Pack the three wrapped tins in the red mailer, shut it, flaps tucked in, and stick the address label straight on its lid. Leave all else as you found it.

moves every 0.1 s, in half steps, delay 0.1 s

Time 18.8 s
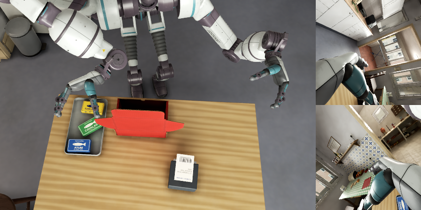C566 R435737350495523403400498504119t521486652i530630654m506630655e382665438 L615750380429495429434467568119t521513652i530370654m506370654e621842496

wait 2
R500496500e510486505 L500502500
R500492500e519472513
R500486502e523464514 Le492496507
R500482502e521464515 Le491494509
R500480500e519464513 Le487492509
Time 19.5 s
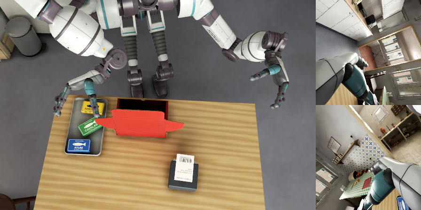C566 R434735350495523403400498504119t521486652i530630654m506630655e385661440 L615750380429495429434467568119t521513652i530370654m506370654e620842497

R500478500e515466509 Le485492511
R500476500e506470506 Le483490513
R500472500e502470504 Le481488515
R500468500e500470504 Le479486518
R500464500e500468504 Le477484518
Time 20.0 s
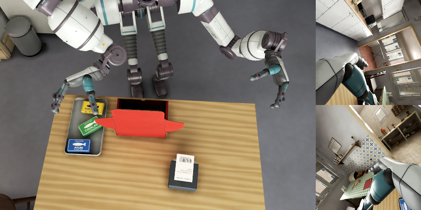C566 R435728350495523403400498504119t521486652i530630654m506630655e388653442 L615750380429495429434467568119t521513652i530370654m506370654e616839499

R500462502e498466504 L500502500e477482520
R500460500e500462504 Le475482520
R500458500e500462504 Le473480520
R500456500e498460504 Le473478520
R498454500e498458506 Le473476520
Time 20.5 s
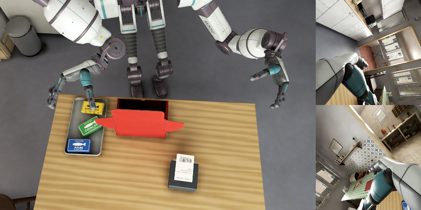C566 R435718351495523403400498504119t521486652i530630654m506630655e387644443 L615750380429495429434467568119t521513652i530370654m506370654e610835504

R498452500e498458506 L500502500e473476522
R500452500e498458506 L502502500e473474522
R500450500e498458506 Le473474520
R500450500498500500500e499456508 Le473472520
R500450502e499456508 Le473472520
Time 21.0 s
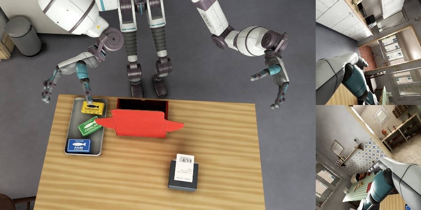C566 R434705350495523403400498505119t521486652i530630654m506630655e387633445 L615750380429495429434467568119t521513652i530370654m506370654e603829510

R500454502e500458504 Le473470520
R500452500e498458504 Le473468520
R500454500e498458502 Le473466520
R500454500e498456502 Le471466518
R500456500e500456502 Le471464518
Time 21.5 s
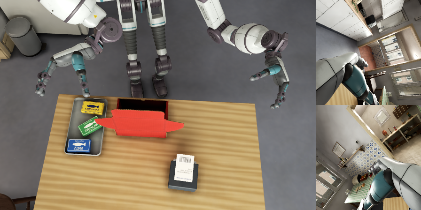C566 R434693351495522403400498505119t521486652i530630654m506630655e386622447 L615750380429495430434467568119t521513652i530370654m506370654e596821515

R500456500e500456502 Le473462518
R500460502e500458500 L502500500e473462518
R500462500e500460500 L502500500e473460516
R500466500e502460498 Le473460516
R500468500e502462498 Le475460516
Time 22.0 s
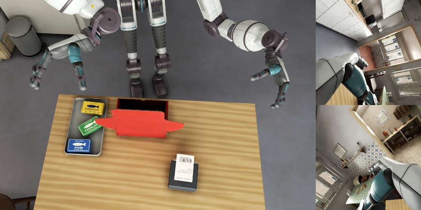C566 R434682351495522403400498505119t521486652i530630654m506630655e386611447 L615750380429495430435467568119t521513652i530370654m506370654e589811519

R500472500e502468500 L500500500e479466512
R500476500e500476502 L500500500e483472509
R500480500e498482502 L500498500e488478507
R500482500e498484504 Le492480505
R500486498e498488504
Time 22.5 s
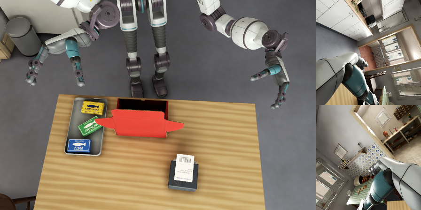C566 R434676351495522403400498505119t521486652i530630654m506630655e387603447 L615750380429495430435467568119t521513652i530370654m506370654e584803522

R500490498e498492502 L500498500
R500494498502500500500e498496500
R500496500
R500500500
hold
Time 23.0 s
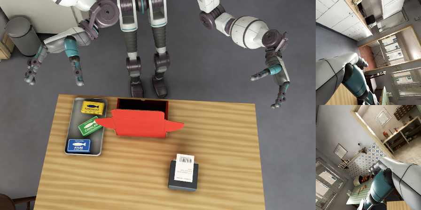C566 R434675350495523403400498505119t521486652i530630654m506630655e387602447 L615750380429496430435467568119t521513652i530370654m506370654e583800523

hold
hold
hold
hold
R498500500500500498500
R496504498500500494500
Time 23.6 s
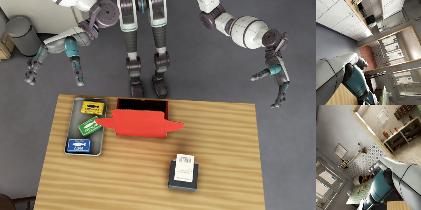C566 R434675350495523403400498505119t521486652i530630654m506630655e387602447 L615750380429496430435467568119t521513652i530370654m506370654e583800523

R492508499499502490500
R490512499499502486500
R486516499499504484500
R484520499497504480500
R480522497496504476500
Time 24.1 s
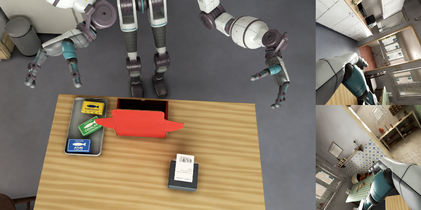C566 R432678350496523403401509507119t521486652i530630654m506630655e383604446 L615750380429496430435467568119t521513652i530370654m506370654e583800523

R478526498498506472500e464524503
R476530498498508468500e462526503
R474534500498508466500e458532503
R472538500497510464500
R470542502497512460500
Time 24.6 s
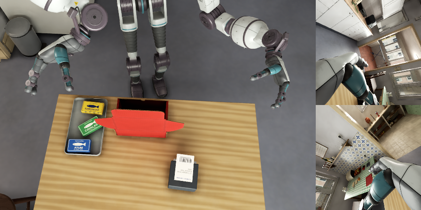C566 R426686349496521402407536512119t521486652i530630654m506630655e374611446 L615750380429496430435467568119t521513652i530370654m506370654e583800523

R470548502497514456500
R468548502495516454500
R468552504495518452500
R467556508496522450500
R467558510496524448500
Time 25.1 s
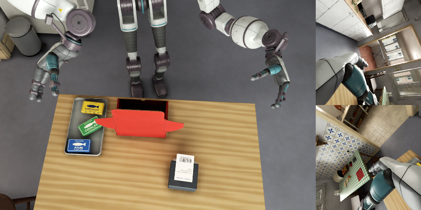C566 R418698350490520403431569522119t521486652i530630654m506630655e360624447 L615750380429496430435467568119t521513652i530370654m506370654e583800523

R469558510496524446500
R469562512496526446500
R469564516498530444500
R471566518498534444500
R475564520498534442500
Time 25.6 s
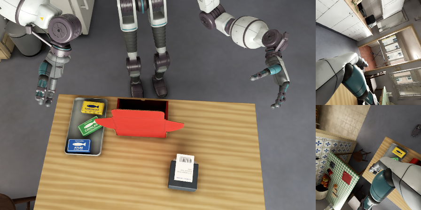C566 R409714353476525406479593530119t521486652i530630654m506630655e345642452 L615750380429496430435467568119t521513652i530370654m506370654e583800523

R477566522500536442500
R478566526502538442500
R480566527502540442500
R482564527502542442500
R486562527504544442500e457590551
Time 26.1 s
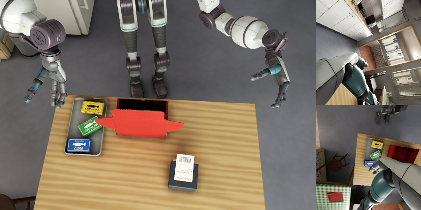C566 R403732360462541417537589527119t521486652i530630654m506630655e332662462 L615750380429496430435467568119t521513652i530370654m506370654e583800523

R488558529504544442500e464594555
R490556529506544443500e468592558
R492552529506544443500e472588560
R494548528508544445500e478584562
R496546528508544445500e480582564
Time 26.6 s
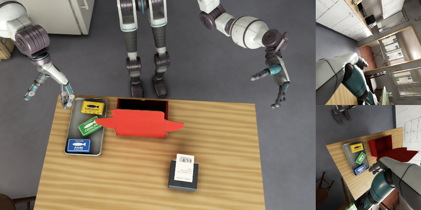C566 R399748368459566437582556505119t521486652i530630654m506630655e323684476 L615750380429496430435467568119t521513652i530370654m506370654e583801523

R496542526508544447500
R494540526510544449500
R496532524511542451500e495576565
R496528524511540451500e499568564
R496526522509540453500e501562566
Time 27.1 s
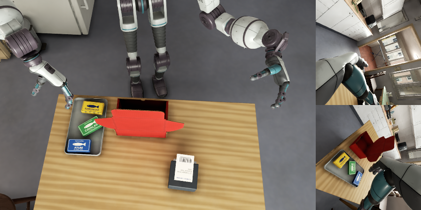C566 R399758376473586457595516472119t521486652i530630654m506630655e320704491 L615749380429496430435467568119t521513652i530370654m506370654e583800523

R493524521509538455500e505560564
R493518519509536457500e506556562
R493518517511534459500e508554558
R493516517509534461500e512552555
R491512515507530463500e514548553
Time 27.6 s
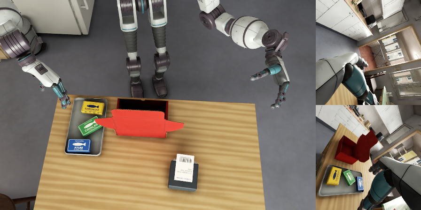C566 R398764381497596471580485442119t521486652i530630654m506630655e322719507 L615750380429496430435467568119t521513652i530370654m506370654e583801523

R491510515508528465500e514542551
R491508513508526467500e513536545
R491506511508524471500e511528541
R491508509506520475500e513528535
R490504507504518478500e512524531
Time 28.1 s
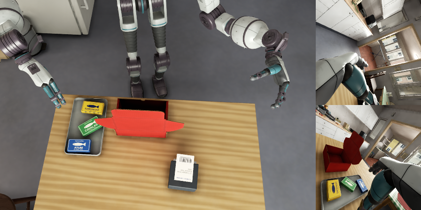C566 R396766385518595476557470424119t521486652i530630654m506630655e325729519 L615750380429496430435467568119t521513652i530370654m506370654e583801523

R490506507505516482500
R492504507505514484500
R494500504503510488500
R496502504501506490500
R498502502502504494500
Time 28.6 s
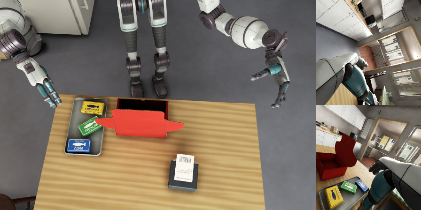C566 R395767387529593476543465417119t521486652i530630654m506630655e328734526 L615749380429495430435467568119t521513652i530370654m506370654e583800523

hold
R500500500500502500500
hold
hold
hold
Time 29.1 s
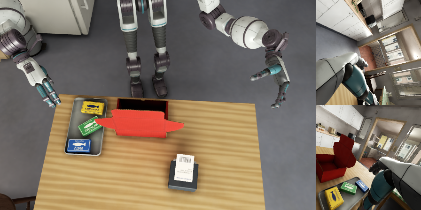C566 R395767387531592476540464416119t521486652i530630654m506630655e328735527 L615750380429496430435467568119t521513652i530370654m506370654e583800523

Re510522501
Re524552502
Re536572501
Re542578499
Re546578495
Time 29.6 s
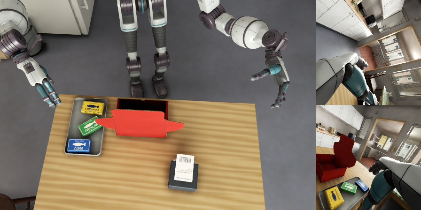C566 R395767387531592476540464416119t521486652i530630654m506630655e332744528 L615750380429496430435467568119t521513652i530370654m506370654e583801523

Re548576493
R500498498e551576488
Re553574484
Re557572482
R502500498e559570480
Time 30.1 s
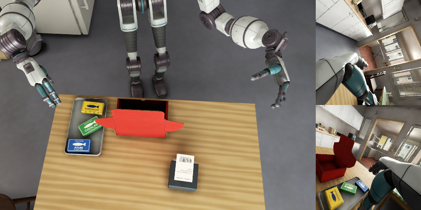C566 R395767387531592476540464416119t521486652i530630654m506630655e345764526 L615750380429496430434467568119t521513652i530370654m506370654e583800523

Re562566476
Re564564471
R500498500e566562469
Re568558465
R500498498e570554463
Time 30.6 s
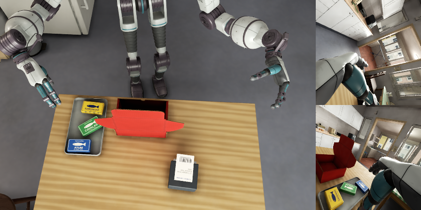C566 R395767387531592476540464416119t521486652i530630654m506630655e361781519 L615750380429496430435467568119t521513652i530370654m506370654e583800523

Re560542466
hold
hold
hold
hold
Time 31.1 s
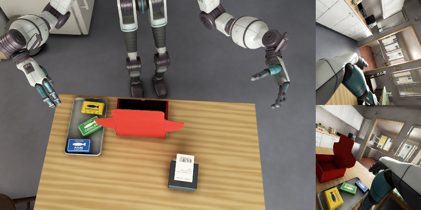C566 R395767387531592476540464416119t521486652i530630654m506630655e373789513 L615750380429495430435467568119t521513652i530370654m506370654e583800523

Li499500500m500508500
Li496500500m500532494
Li493500499m501561471
Li493500499m502563446
Lm502538452
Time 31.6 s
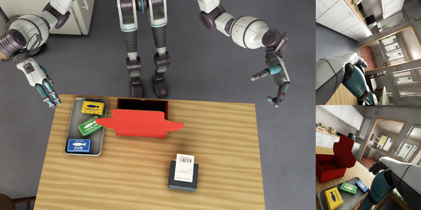C566 R395767387531592476540465416119t521486652i530630654m506630655e372789513 L615750380429496430435467568097t521514652i524371653m506421637e583800523

Lm501513473
Lm501503491
Lm501501493
hold
Lm500500497
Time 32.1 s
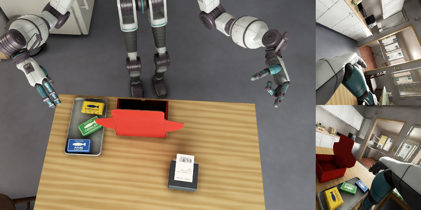C566 R395767387531592476540465416119t521486652i530630654m506630655e372789513 L615750380429496430435467568085t521514652i522371653m509445594e583800523

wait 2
Ri499500500m500494500
Ri496500500m500465495
Ri494500499m501435470
Ri493500499m502438449
Rm503464448
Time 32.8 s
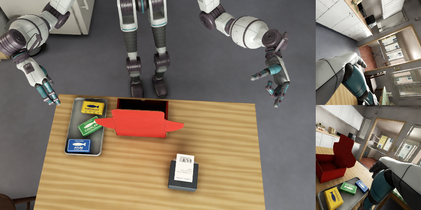C566 R395767387531592476540465416103t521486652i526629653m505591647e372789513 L615750380429496430435467568085t521514652i522371653m508445593e583800523

Rm502488468
hold
hold
hold
hold
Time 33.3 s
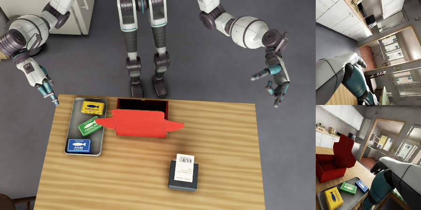C566 R395767387531592476540465416085t521486652i522630653m509554593e372789513 L615750380429496430435467568085t521514652i522371653m508445593e583800523

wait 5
R521516488506496498500t500503501i500489502 Lt500497501i500510502
R544532475514494497500t500506501i500486502 Lt500493501i500514502
R563548461522492496500t500510501i500485501e502500448 Lt500490501i500515501
R571554455526492494500t500511500i500489500 Lt500490500i500512500
R577556452528490494500t500510500i500495500 Lt500490500i500510500
